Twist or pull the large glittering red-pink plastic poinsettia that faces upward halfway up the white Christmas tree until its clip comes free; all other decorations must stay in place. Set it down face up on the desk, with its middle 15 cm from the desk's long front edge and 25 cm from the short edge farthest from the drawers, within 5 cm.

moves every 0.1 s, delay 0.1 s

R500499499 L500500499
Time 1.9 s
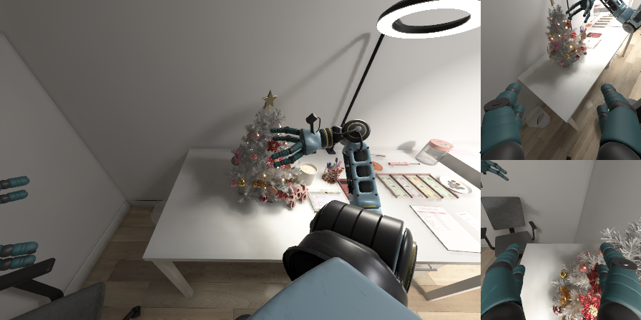C540 R530578359406531514511489599112t519434631i519566631m481566631r481434631e582608291 L411562284554553565562527426112t519566631i519434631m481434631r481566631e392583191

Re504497498
Re511492495
Re516488492 L501499498
R501499495499501501500t500512500i500488500m500488500r500512500e515490489 L501499498
R502499490497503502500
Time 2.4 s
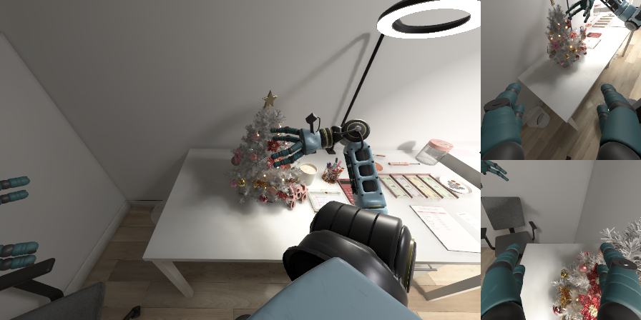C540 R530578359406531514512489599112t519434631i519566631m481566631r481434631e585606289 L411562284554553565562527426112t519566631i519434631m481434631r481566631e392583191

R504499486493507503500t500511500i500489500m500489500r500511500
R505501485490509505500t500510499i500490499m500490499r500510499
R505504486487511507500t500511500i500490500m500490500r500510500
R506507488486512509500t500511500i500489500m500489500r500511500e497507467
R506508490485513511500t500512500i500489500m500489500r500511500e496506466
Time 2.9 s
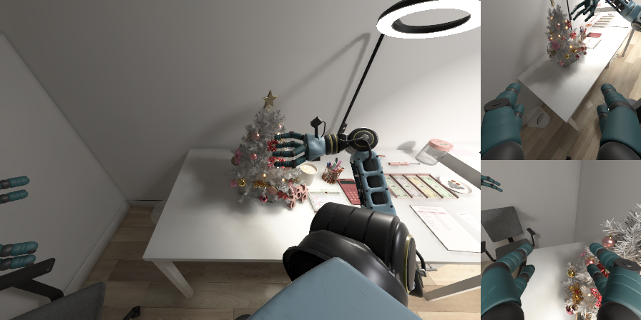C540 R532579354406527522524503597078t519454631i519548631m481548631r481452631e587607281 L411562284554553565562527426112t519566631i519434631m481434631r481566631e392583191

R507510492485513511500t500511500i500489500m500489500r500511500
R507511494485513511500t500511500i500489500m500489500r500511500
R507512496484513511500t500512500i500489500m500489500r500511500
R507513497484513511500t500512500i500488500m500488500r500512500
R507514498484513511500t500511500i500488500m500488500r500512500
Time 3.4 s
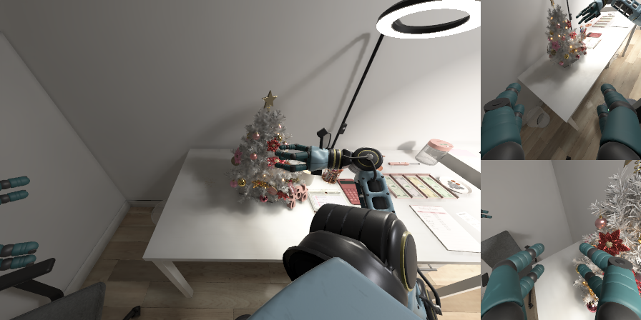C540 R535583352408518536540531586046t519470631i519533632m481533632r481467632e584610267 L411562284554553565562527426112t519566631i519434631m481434631r481566631e392583191

R507514498485513511500t500506500i500489500m500489500r500511500
R507514499485513512500t500503500i500494500m500494500r500506500
R507514500485513512500t500503499i500496499m500496499r500504499
R507514501485513512500t500501500
R506515501484513511500
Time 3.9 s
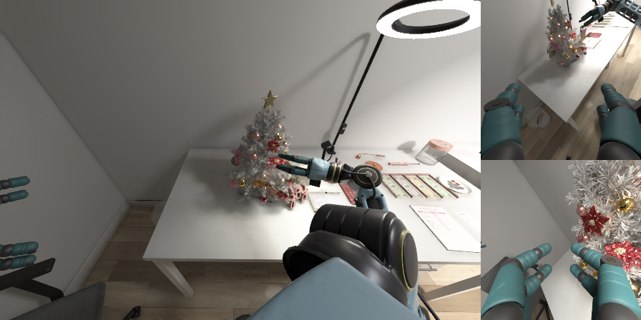C540 R538590352414512550547557567026t519480631i519522631m481522631r481478631e578612256 L411562284554553565562527426112t519566631i519434631m481434631r481566631e392583191

R507515501484513511500
R507514501484513511500
R507514502485513511500
R506514502485513511500
R506515503485513511500
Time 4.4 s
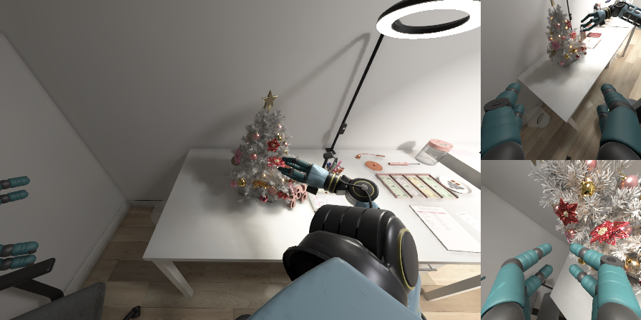C540 R541596354424512563546578541025t519479631i519521631m481521631r481479631e573612247 L411562284554553565562527426112t519566631i519434631m481434631r481566631e392583191

R506514503485513512500
R506513503485513512500
R506513503485514512500
R505513503485514511500
R504513504486514512500
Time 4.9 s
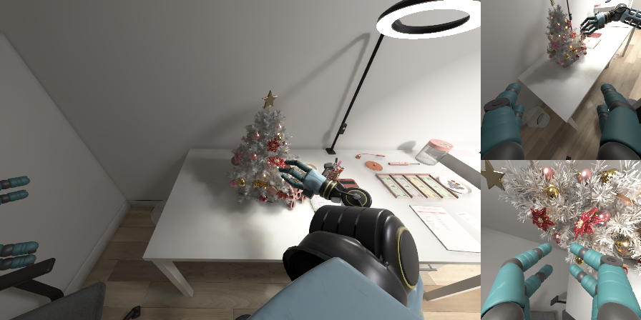C540 R543603356435515575536592513025t519479631i519521631m481521631r481479631e570611241 L411562284554553565562527426112t519566631i519434631m481434631r481566631e392583191

R503512504486514512500
R502512505487514513500
R502510505488513512500
R500509505491511511500
R500507505493509509500
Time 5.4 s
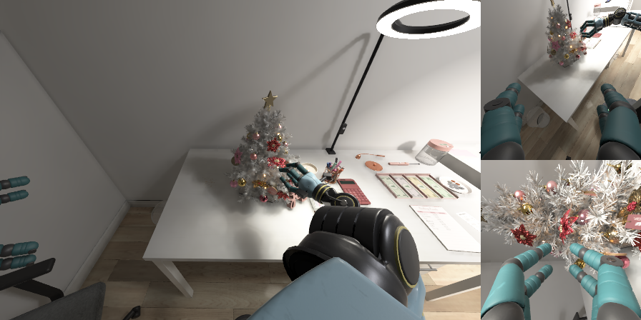C540 R544608359448520583519598488025t519479631i519521631m481521631r481479631e567610238 L411562284554553565562527426112t519566631i519434631m481434631r481566631e392583191

R499504503496507507500
R500502502
hold
R501500499
hold
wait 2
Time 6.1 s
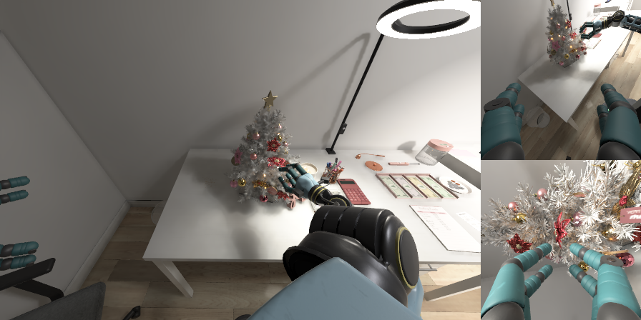C540 R544610360453520586510598482025t519479631i519521631m481521631r481479631e565611238 L411562284554553565562527426112t519566631i519434631m481434631r481566631e392583191

hold
R502500499
hold
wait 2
R498505511500504500500
R496510523500507500500
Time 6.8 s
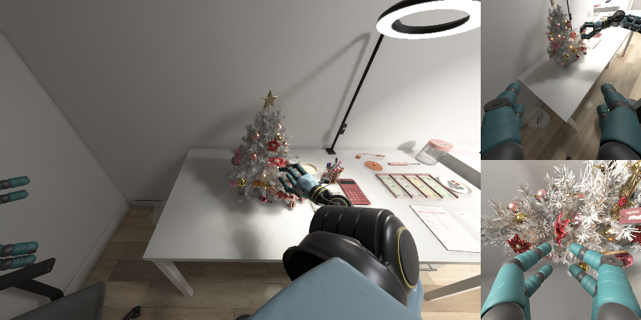C540 R544610360453521586510598482025t519479631i519521631m481521631r481479631e565611237 L411562284554553565562527426112t519566631i519434631m481434631r481566631e392583191

R493509531500509500500
R491505531500508500500
R491500527500507500500
R492498522500505500500
R494497516
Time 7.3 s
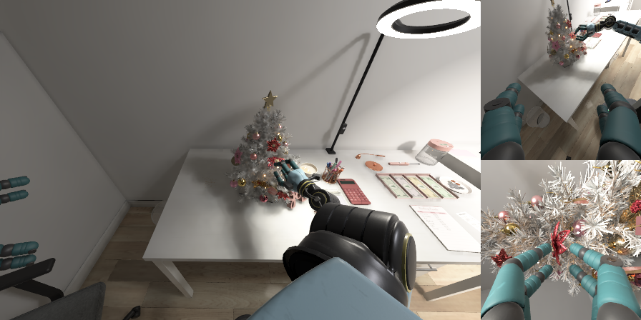C540 R541613371462520590508598481025t519479631i519521631m481521631r481479631e560618247 L411562284554553565562527426112t519566631i519434631m481434631r481566631e392583191

R496497511
R498497506
hold
hold
hold
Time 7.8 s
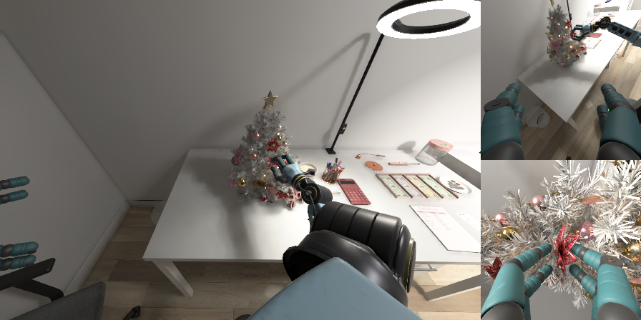C540 R539612376464521591508598481025t519479631i519521631m481521631r481479631e557621253 L411562284554553565562527426112t519566631i519434631m481434631r481566631e392583191

Rt500506500i500496501m500496501r500504501
hold
R501500500i500496500m500496500r500504500
Rt500506500i500494500m500495500r500505500
Rt500506500i500499500m500494500r500506500
Rt500506500
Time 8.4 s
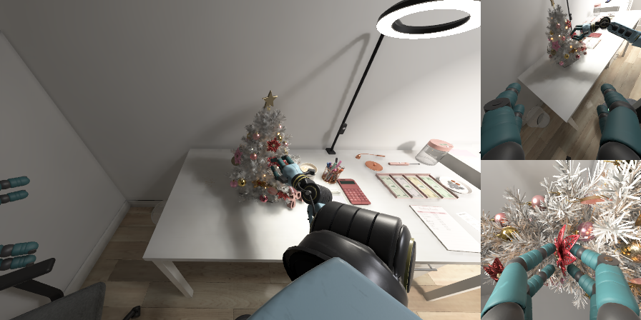C540 R539612377464521591508598481016t519486631i519518631m481517631r481483631e557621253 L411562284554553565562527426112t519566631i519434631m481434631r481566631e392583191

Rt500500499m500495500r500505500
Rr500506500
Ri500499499m500499499
Rr500506500
Rt500502499i500495498m500495498r500503498
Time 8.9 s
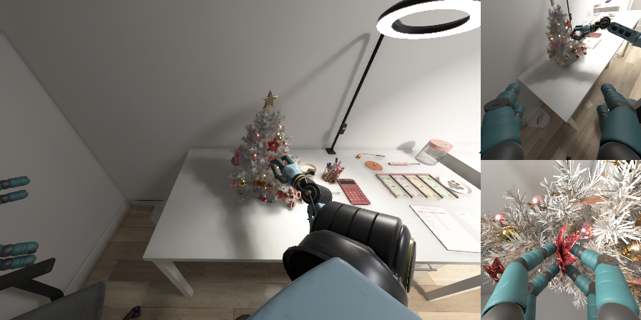C540 R539612377464521591508598481015t519487631i519518632m481512632r481491631e557621253 L411562284554553565562527426112t519566631i519434631m481434631r481566631e392583191

Rt500506498i500489496m500489496r500507496
Rt500508497i500486495m500486495r500510494
Rm500488495
Ri500489496
Ri500489496r500509496
hold
Rr500508496
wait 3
R501498498
hold
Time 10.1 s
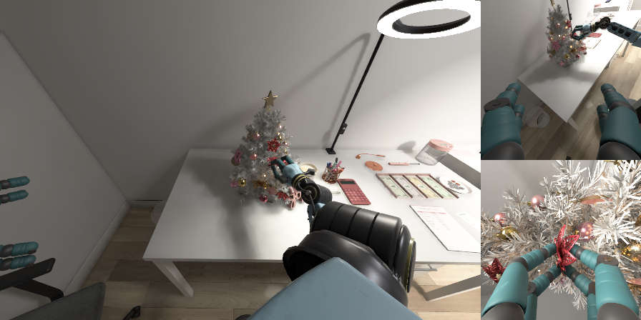C540 R539612377464521591508598481011t519488630i519516631m481510631r481494630e557621253 L411562284554553565562527426112t519566631i519434631m481434631r481566631e392583191

hold
R501500499
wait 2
R501498498502500501500
R502497497504500501500
R503495494506500502500
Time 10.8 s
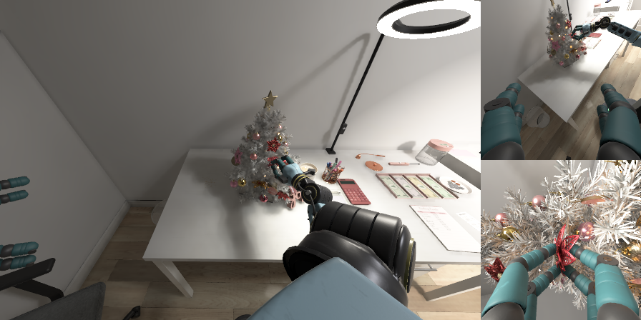C540 R539612376464520591507598481011t519488630i519516631m481510631r481494630e557621253 L411562284554553565562527426112t519566631i519434631m481434631r481566631e392583191

R504493491507500503500
R506493488506498503500
R508493484504496502500
R513492477500492500500
R517491470497489499500
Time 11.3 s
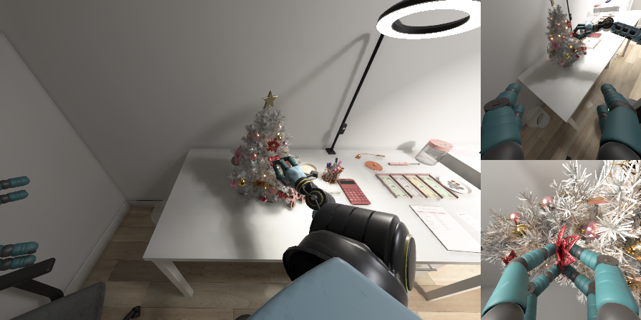C540 R541609373462511592504599489011t519488630i519516631m481510630r481493630e561618247 L411562284554553565562527426112t519566631i519434631m481434631r481566631e392583191

R522491464494486497500t500508496i500486495m500487494r500511495
R523492463493486496500t500510496i500485494m500485493r500512494
R517494473495490496500i500484494r500513494
R508497486m500485493
R502499496499498500500
